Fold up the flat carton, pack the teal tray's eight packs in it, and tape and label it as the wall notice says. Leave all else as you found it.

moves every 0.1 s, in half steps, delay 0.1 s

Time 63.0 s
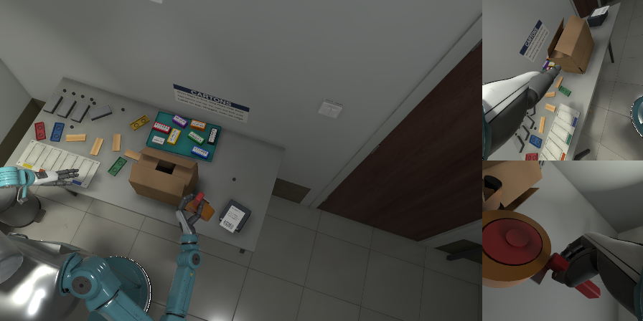C566 R481826351557500582419483556016t515530624i521561625m504562625e456812231 L332862375490599493421488440030t555396574i527356596m504346602e247820346

R500528500e492540499 L500528500e503544495
R500538500e493550501 L499540498e503552497
R498546501e491552502 L500548500e502554496
R498550501e491552502 L500552500e503554495
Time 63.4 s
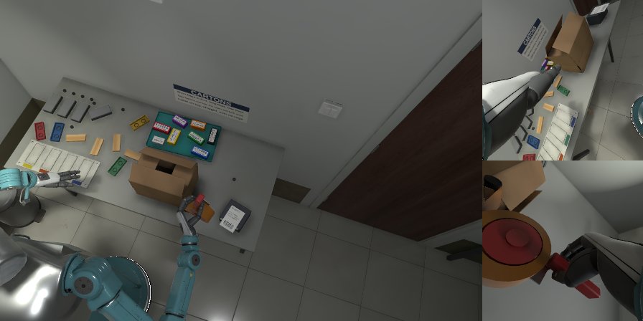C566 R481832351557500582419483556016t515530624i521561625m504562625e454819231 L332868375490599493421488440030t555396574i527356596m504346602e247827345

R500544500e494546502 L498546501e502550496
R500540500e496542501 L497542500e502548499
R500540500e496542501 L499542498e501548502
R500540500e494544500 L500542500e501548502
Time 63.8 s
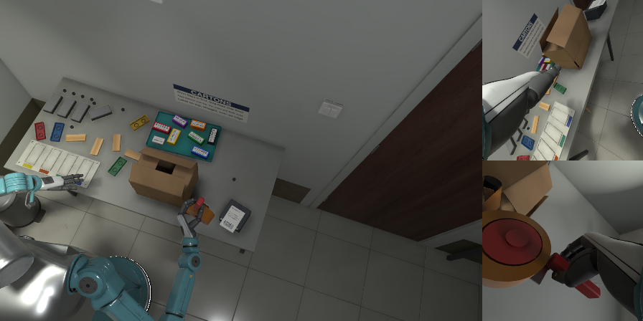C566 R481843352557500582419483556016t515530624i521561625m504562625e453830232 L331878375490599493421488440030t555396574i527356596m504346602e248838344

R500540500e493544501 L500542500e501548502
R497542500e494544502 L500542500e503548500
R497538500e496540501 L500540500e501548502
R500538500e496540501 L500540500e503548503
